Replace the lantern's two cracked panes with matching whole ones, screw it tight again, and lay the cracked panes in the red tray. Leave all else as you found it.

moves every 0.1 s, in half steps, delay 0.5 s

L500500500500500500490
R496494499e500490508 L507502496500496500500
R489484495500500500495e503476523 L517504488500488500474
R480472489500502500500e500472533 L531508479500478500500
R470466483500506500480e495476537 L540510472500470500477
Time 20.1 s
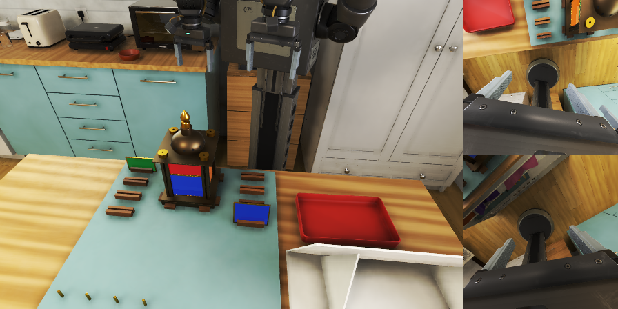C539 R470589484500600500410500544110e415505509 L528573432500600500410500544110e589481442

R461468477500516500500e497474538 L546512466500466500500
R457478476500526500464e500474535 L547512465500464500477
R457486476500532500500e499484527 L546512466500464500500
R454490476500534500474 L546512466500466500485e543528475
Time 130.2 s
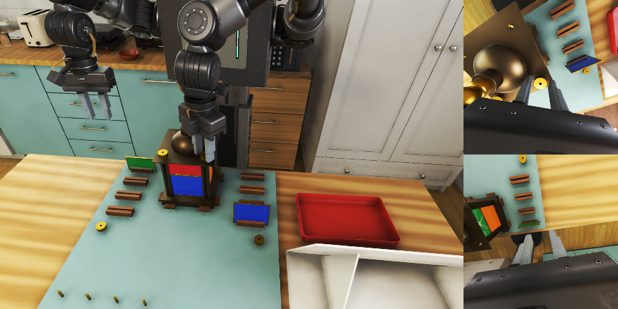C539 R415594410500600500400500502034e369509447 L485606384500600500557500418032e537504404

L500500500500504500500
L500500500500500500483
hold
hold
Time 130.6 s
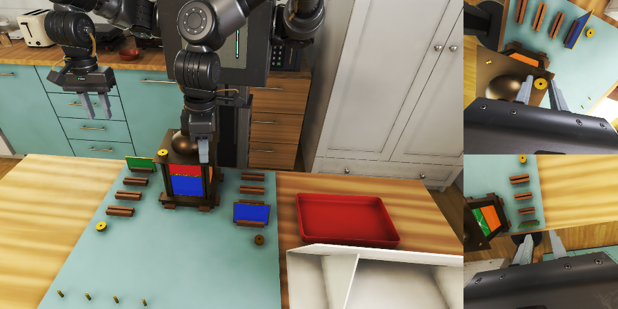C539 R415594410500600500400500502034e369509447 L485606385500600500496500400032e537504404

hold
hold
hold
L500498500500456500500
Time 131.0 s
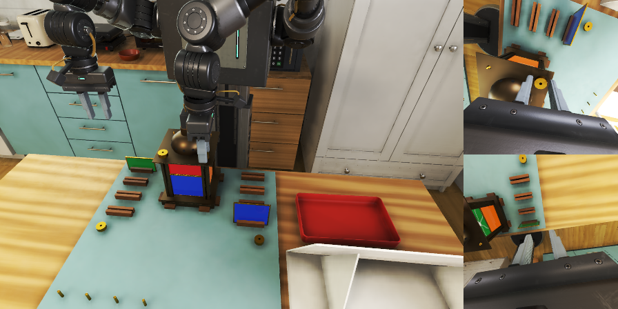C539 R415594410500600500400500502034e369509447 L485606384500600500494500400024e537504404

L500498500500410500500
L500498500500390500500
L500498500500388500500
L500498500500388500500
L501498499500388500500e511516488
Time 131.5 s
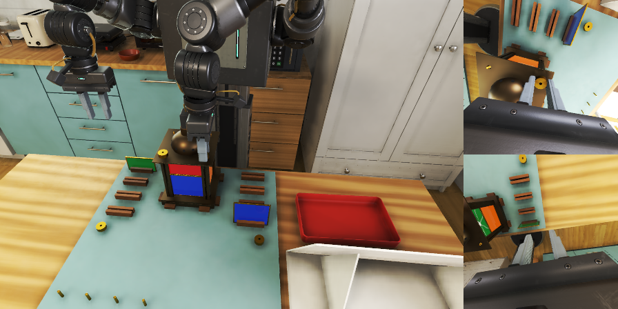C539 R415594410500600500400500502034e369509447 L485606385500600500506500400024e537505404

L501498499500388500500
L501498499500388500500
L501496499500388500500
L501496499500390500500e505516491
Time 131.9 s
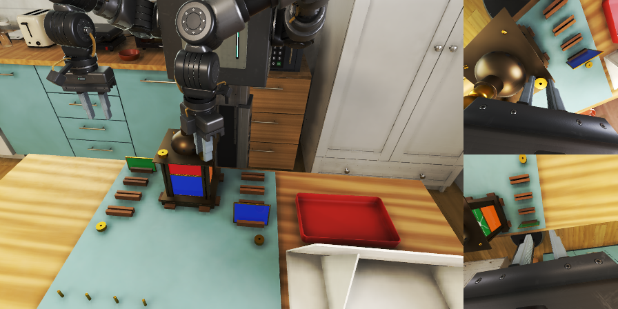C539 R415594410500600500400500502034e369509447 L485606385500600500575500434024e540510400

L501496499500388500500
L501496499499386499500
L501496499499388499500e501510496
L501496499500388500500e500494503
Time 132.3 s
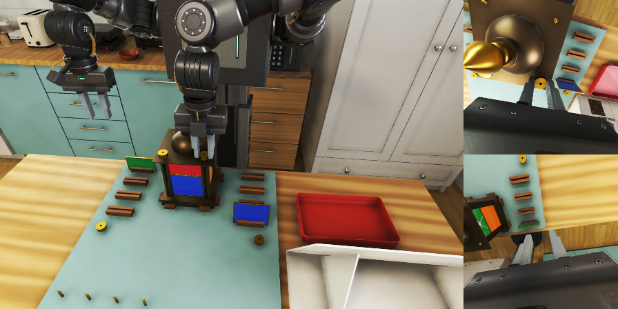C539 R415594410500600500400500502034e369509447 L485606385500600500600500509024e542514398

L503496500500390500500
L503496500500390500500e499496501
L503494500501388499500e497494503
L503494500501388499500
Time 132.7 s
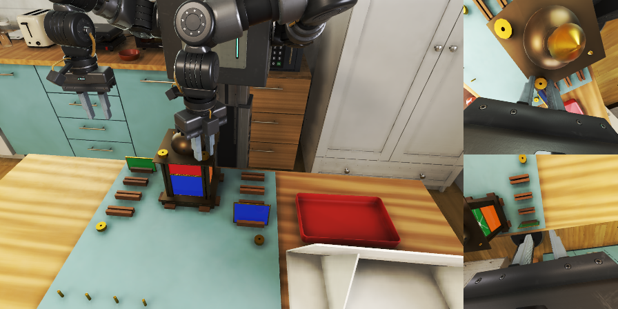C539 R415594410500600500400500502034e369509447 L485606385500600500553500585024e543518396

L503494500500388500500e497494503
L501500501500398500500
L500500500500436500500
L499500501500474500500
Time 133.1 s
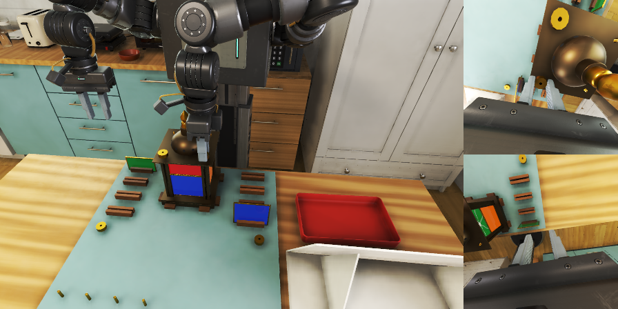C539 R415594410500600500400500502034e369509447 L485606385500600500486500599024e543517396

L500500500
hold
hold
R514500491500498500500 L500484500
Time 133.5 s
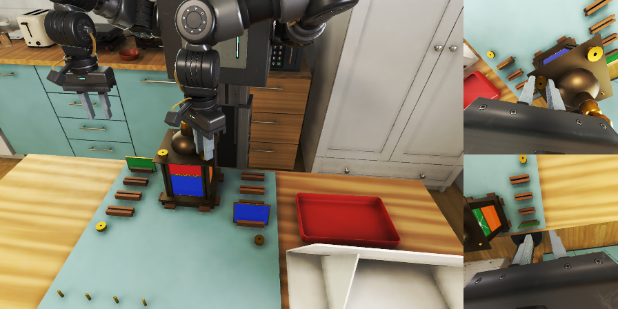C539 R415594410500600500400500502034e369509447 L485605385500600500427500568024e543518396

R532500481500496500500 L504472498500502500500e503476511
R553500467500494500500 L520472491500512500500
R568498457500492500500 L538484483500526500500
R579498448500488500500e576494451 L549496477500534500500
R586500444500488500500e585494451 L553502476501538499500
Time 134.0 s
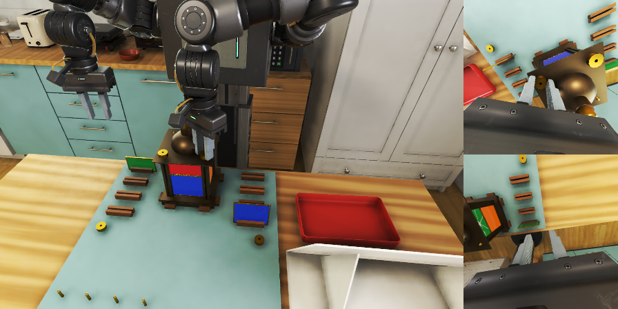C539 R415594410500600500400500502034e370509447 L485605385500600500426500567024e543517396

R586500444500488500500e589500452 L556504476501540499500
R585500445499488499500e589504458 L553504476500540500500
R583504449499488499500e588508462 L550506476500540500500
R578512458499488499500e581512466 L547508476500538500500
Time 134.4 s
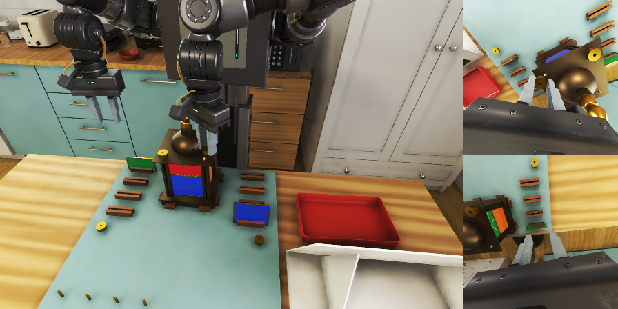C539 R429594401500600500400500495034e382508437 L491601381500600500437500578024e549514397

R566524474 L542512473500538500500
R549534491 L535516472500538500500
R530532503500498500500 L525520471500540500500
R514524508 L515522470497540500500
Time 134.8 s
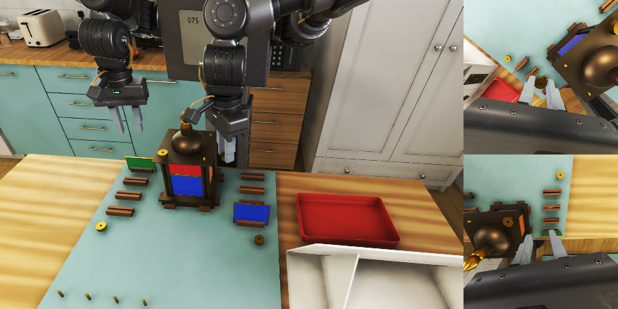C539 R444595390500600500401500487034e401509428 L501602377500600500459500591024e557513398

R507514507 L508524471499540499500
R504508504 L502526472500538500500
L496530472500538500500e479512494
L492534471499538501500
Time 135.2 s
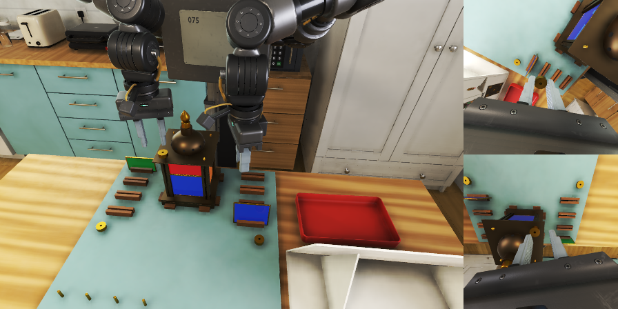C539 R458601386500600501401500483034e411513423 L510605370500600501490499599024e562514397

L488536469499540501500e478532485
L486538471497540500500e477538484
L488540472499540499500e477538487
L489542476500538500500e480542486
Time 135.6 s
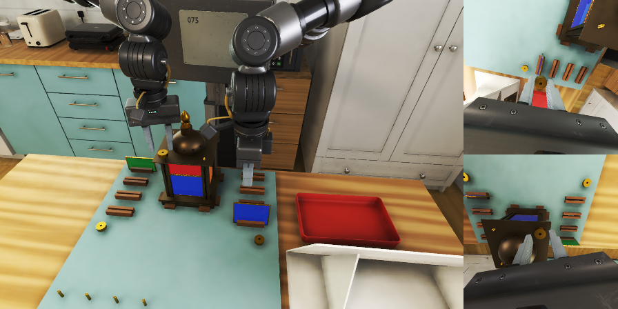C539 R459603387500600500402500482034e411514422 L511611364500600501518499598024e559517396

L489548479500530500500e483544486
L491558480499520501500
L494574486499510501500
L496584493500504500500e492574485
